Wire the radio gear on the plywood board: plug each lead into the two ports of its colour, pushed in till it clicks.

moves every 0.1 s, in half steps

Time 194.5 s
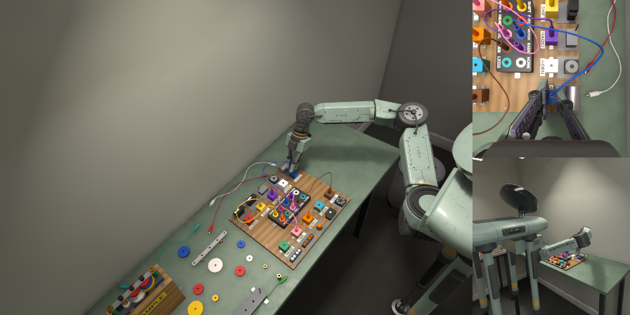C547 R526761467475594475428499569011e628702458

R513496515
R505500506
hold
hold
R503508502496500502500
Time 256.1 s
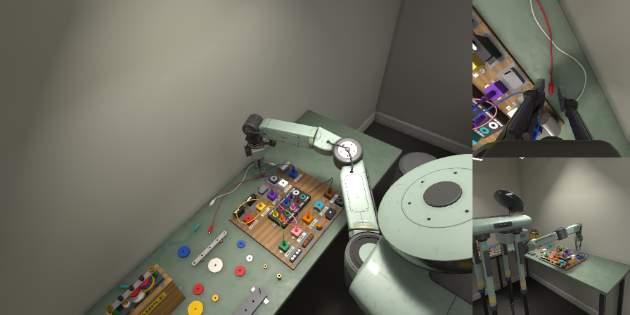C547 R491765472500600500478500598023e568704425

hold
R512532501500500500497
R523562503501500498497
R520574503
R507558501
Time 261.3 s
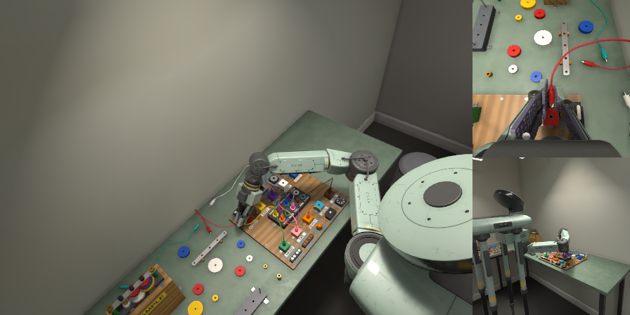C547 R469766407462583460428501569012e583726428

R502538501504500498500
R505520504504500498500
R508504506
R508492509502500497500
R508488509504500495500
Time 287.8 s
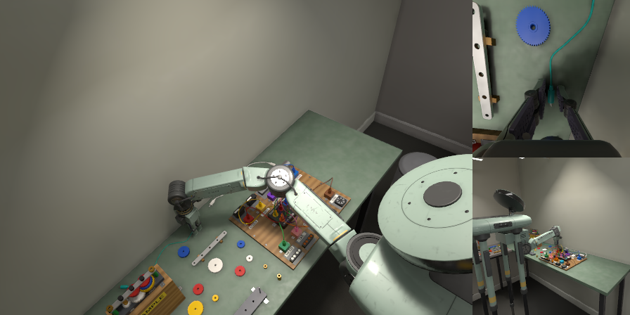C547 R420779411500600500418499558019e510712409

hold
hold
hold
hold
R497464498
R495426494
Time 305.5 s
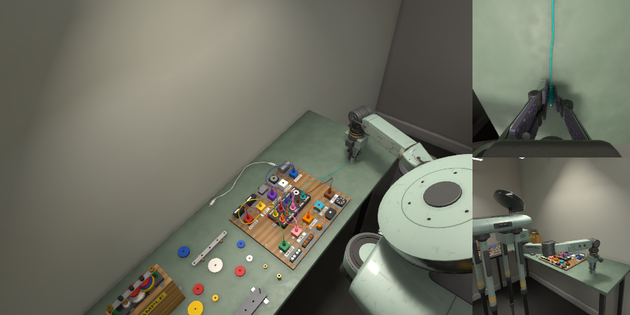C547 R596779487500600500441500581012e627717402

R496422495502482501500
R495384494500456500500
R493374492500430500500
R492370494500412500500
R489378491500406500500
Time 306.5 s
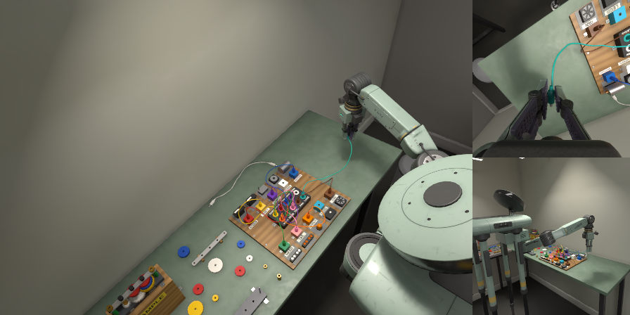C547 R581735477499600501407500464012e622700400

R410502450497406498500
R411502449492406491500
R414500448488408483500
R414500451487410475500
R416500452488412470500
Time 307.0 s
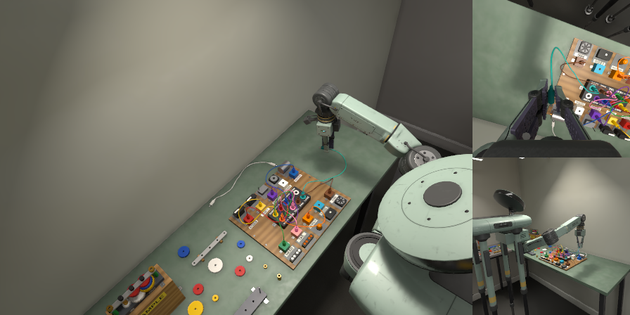C547 R559735464512599497464501407012e614699406

R414502451493412464500
R414506451498414463500
R417528454505414464500
R427556461510414467500
R452586478512422471500
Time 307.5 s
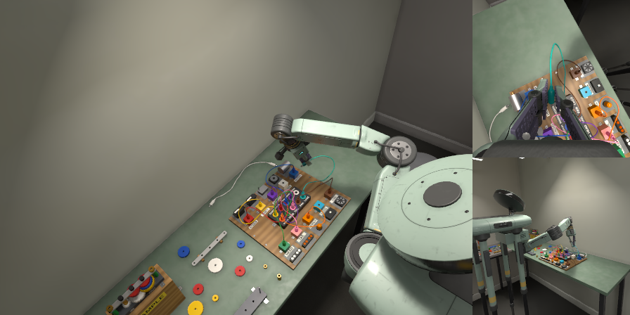C547 R538741452540590519542501409012e599695413

R476602492514432475500
R491596498512450484500
R498570499508472493500
R500536500503490500500
hold
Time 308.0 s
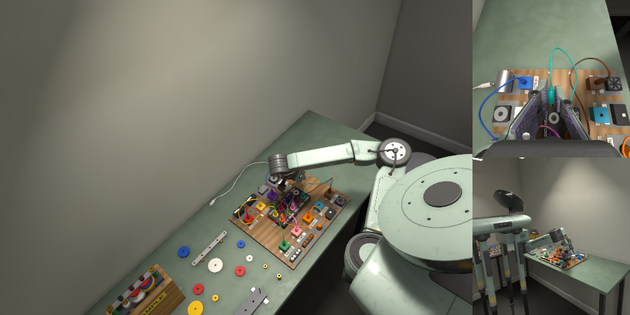C547 R534760451540582542573500431012e600700416

hold
hold
R499522502496500502500
R499542504495500504500
R499550504495502504500
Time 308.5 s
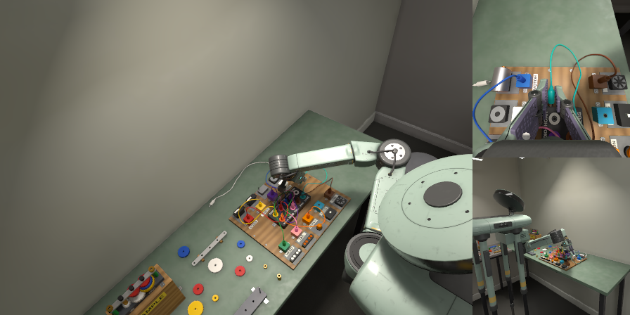C547 R534765451538583540572500431012e600703416

R499538502498502503500
R495520496
R493502492499500502500
R492490491496500502500
R490486490494500505500
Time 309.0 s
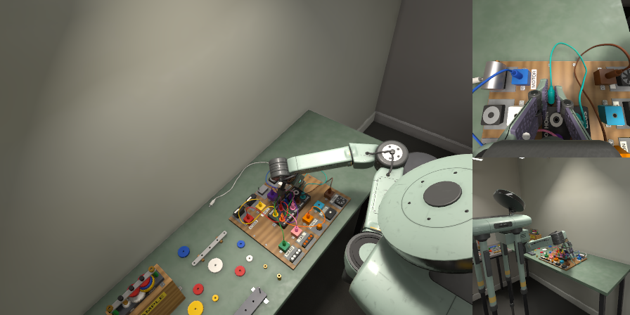C547 R533769451537585538572500430012e600705418

R490488490491498508500
R490490490489498511500
R493494492487500513500e517518498
R495496494487502513500
R496498495489500511500
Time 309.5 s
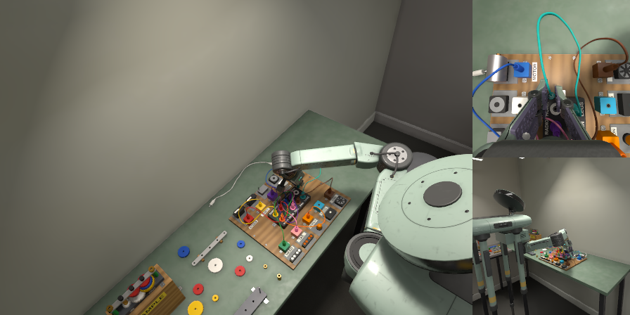C547 R531767449529591530572500431012e603708417

R495498496489500511500
hold
hold
R502496501
R503488502500500500494
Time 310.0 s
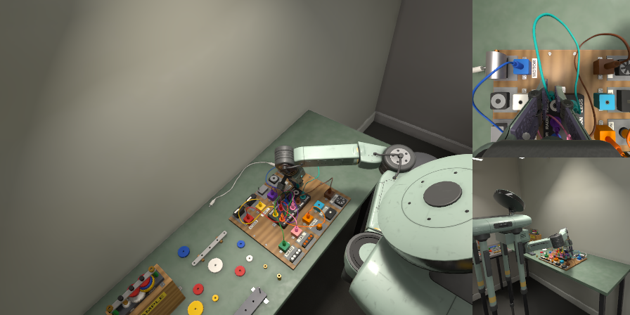C547 R531767448524594526572500431012e605709416

R503464502500500500494
R503438500500500500494
R505410494
R515400481
R537424453
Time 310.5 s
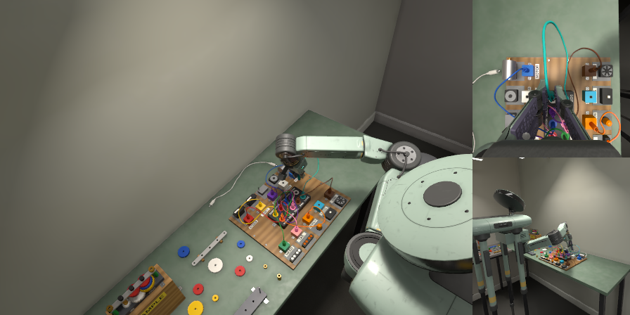C547 R532749447524594526572501431011e606701413

R558462426498500499500
R571494408
R568514409e575494436
R551548431e556494447
R528572461497502500500e534508473
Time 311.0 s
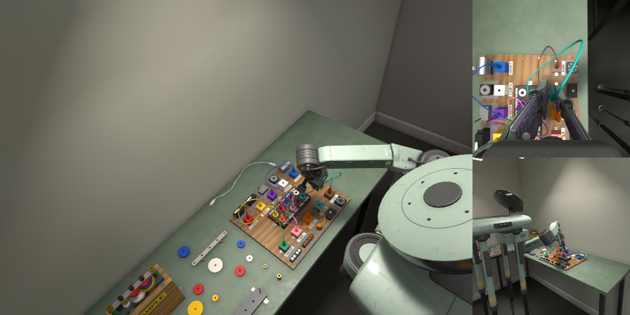C547 R547748427524593526572501431011e622698399

R509574485
R504560495
R501532498
R498512499
hold
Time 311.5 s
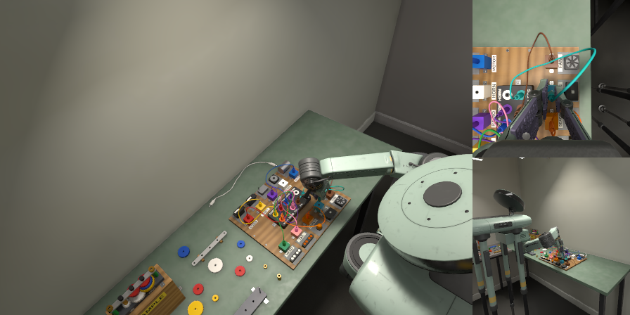C547 R549760425524594525572500430011e624702399

R500500500
hold
hold
R502508501492498507500
R503516502486498512500
R505522504489498511500
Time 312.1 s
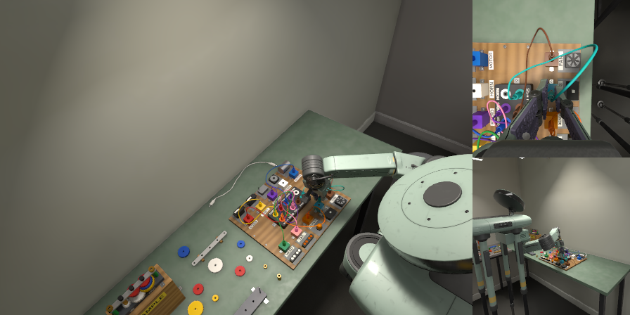C547 R549762426519596519572500431011e626705399

R502522501495500506500
R498518499
R501512498
R502510501
R502512501
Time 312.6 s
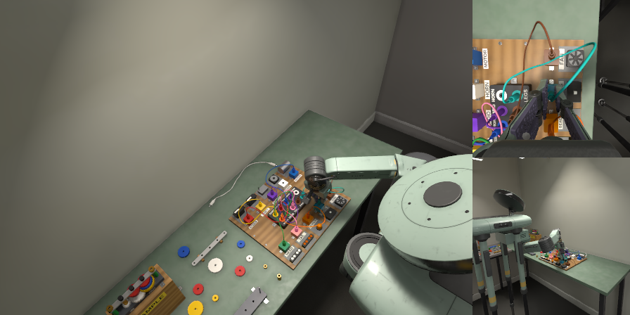C547 R549766426517597518573500431011e628709398

R500514500
R500518500
R502520501
R502524501
R502526501
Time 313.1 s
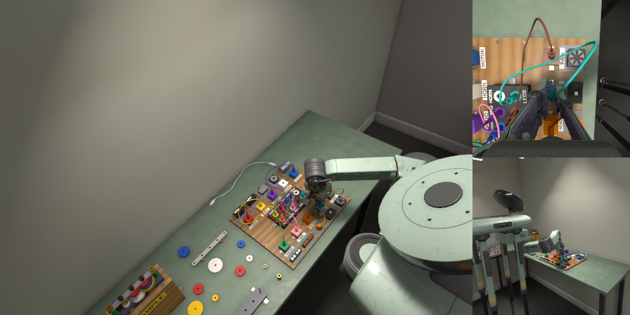C547 R549768425517597519572501431011e628709399

R502524501
R502524501
hold
hold
R502512501
R502504501498500499510
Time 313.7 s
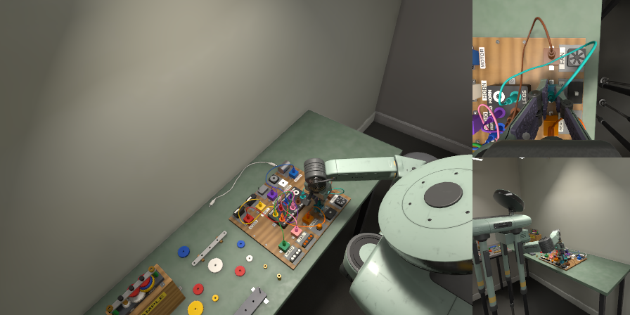C547 R549768426517597519572501431011e628710399

R500502500498500499506
hold
hold
R500492500
R502462501
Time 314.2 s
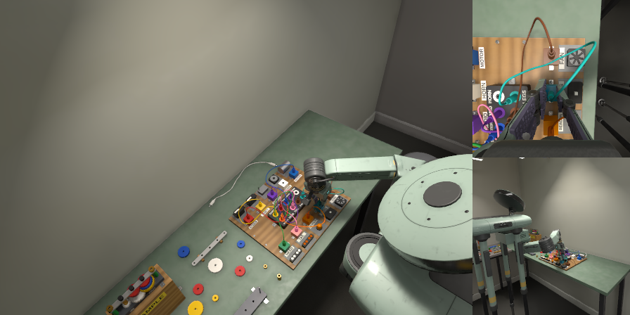C547 R549767425517597518572500431017e628709399

R502424501500498500506
R499390502499498502500
R492374501496496505500
R459386507498496506500
R422410513498496506500e432462546
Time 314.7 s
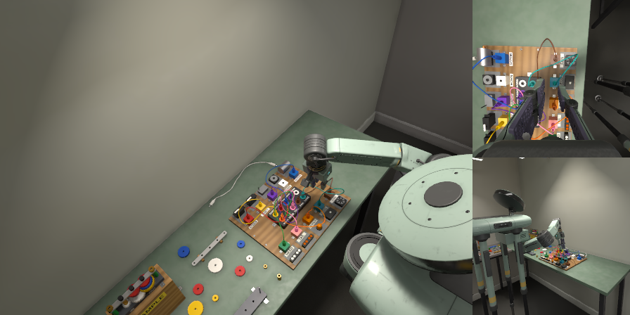C547 R544740426513598517574502433023e625699397

R385448517496494505500e403482577
R367480521495494506500e388496583
R362498522497494508500e385496570
R359500522497494508500
R356502523498494509500
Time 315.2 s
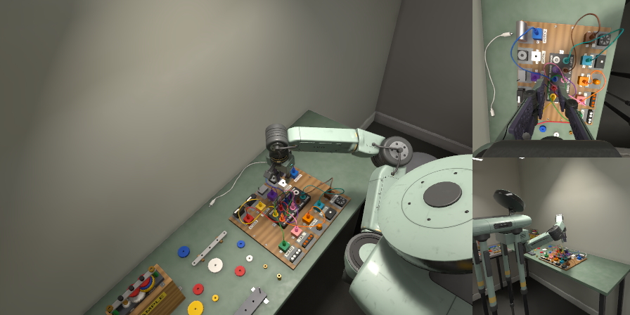C547 R511735432508599514578503437023e597696415

R358502524497494510500
R356502523497494510500
R358502524497494508500
R360504523498494509500
R359504522497494510500
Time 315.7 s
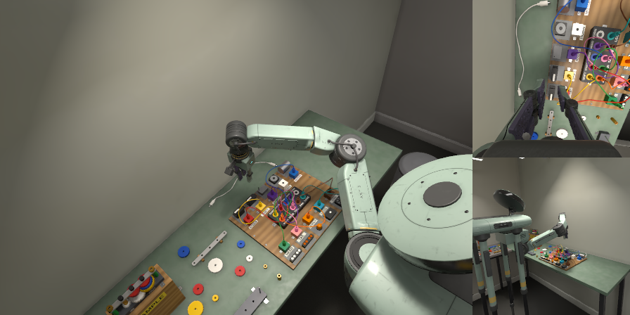C547 R475735437500599510580506441023e565696422

R356506523497494510500
R362514522498494509500
R378546520499494507500
R404582517499496507500
R441610510498496506500
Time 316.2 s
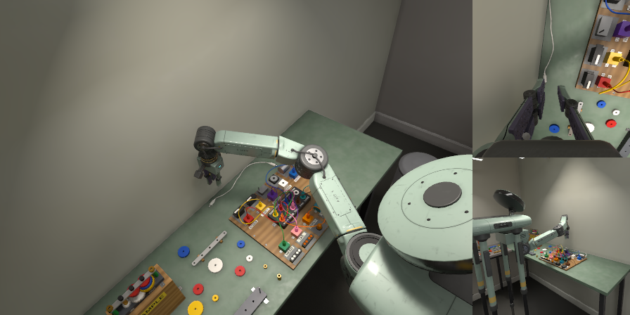C547 R445746442494600506582508444023e537703420

R476616504498496506500
R496600502
R500572500
R498540499500500503500
hold
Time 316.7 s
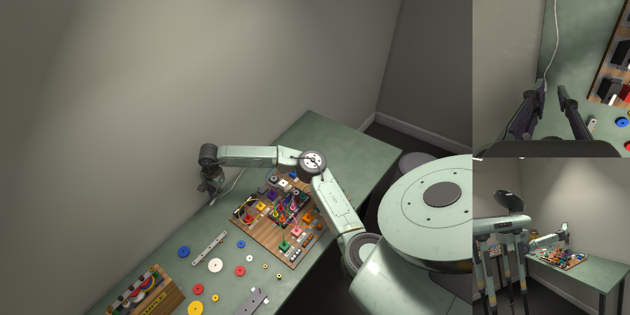C547 R444765442492599506583510445023e538714424

hold
hold
R524496478500506500500
R545492459500518500500
R546488457498548499500
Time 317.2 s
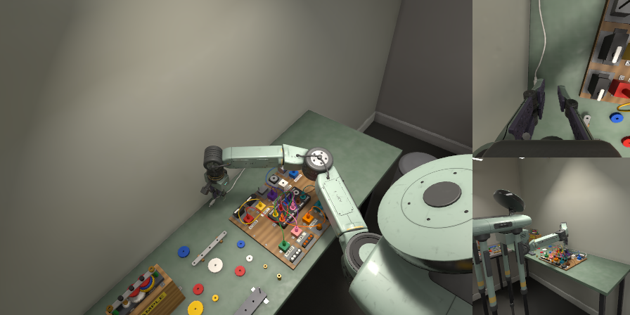C547 R450764437492599507578511438023e543713425

R530492468495576496500
R520496475494592495500
R517496475492594497500
R512494474492594497500
R510498475491596498500
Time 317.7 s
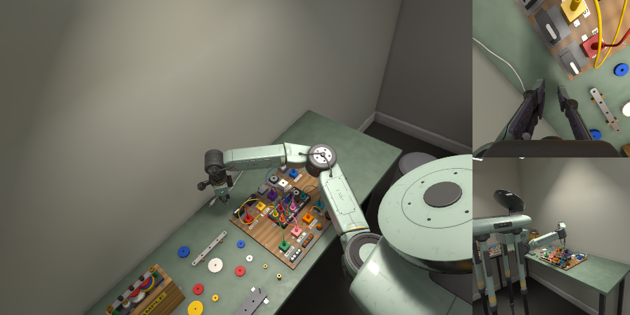C547 R454762430499600504510505401023e545708424

R501498476493596499500
R496498476494596501500
R488498480493594502500
R483502487495594504500
R476502494495596504500
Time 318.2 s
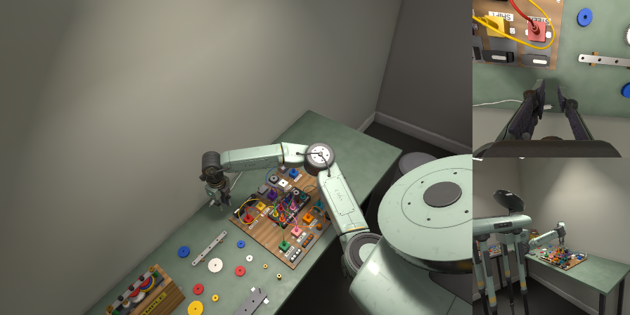C547 R452762425499600500432499427023e543704422

R476502499495594504500
R475502506496596505500e490508500
R477504510498594506500e494518505
R476506514499596507500
R477504517499594507500
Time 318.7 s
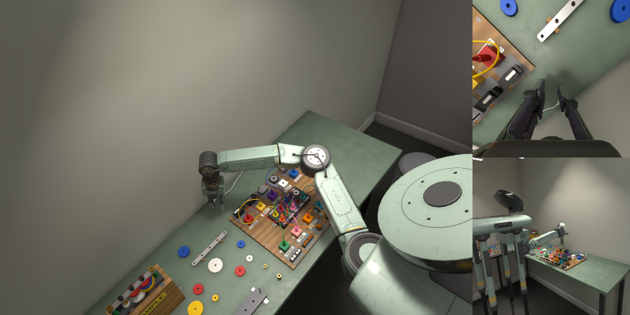C547 R446763427493600500400493503023e540705422

R477502520502596507500
R476504522502588507500e482498494
R470506530502566504500e471520498
R466508534500538503500e464528497
R477508523500516500500
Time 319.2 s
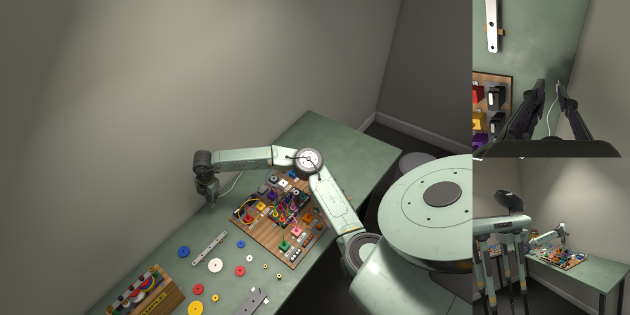C547 R438765434491599505418490556023e534706420

R491502508
R499500502502500501500
R500500500
hold
R504498495500498500500
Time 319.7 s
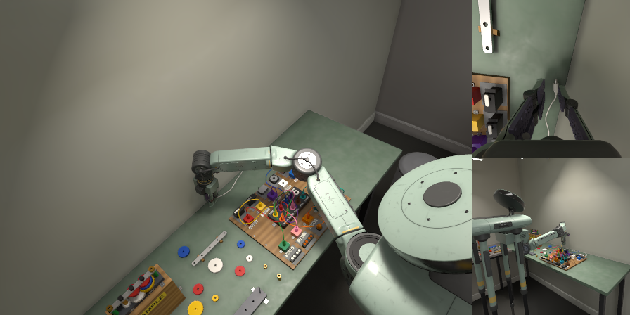C547 R438765435491599506418489557023e533707420

R523494477500494500500
R542490462498482499500
R545490461498454496500
R535492471499424494500
R526496480498408493500
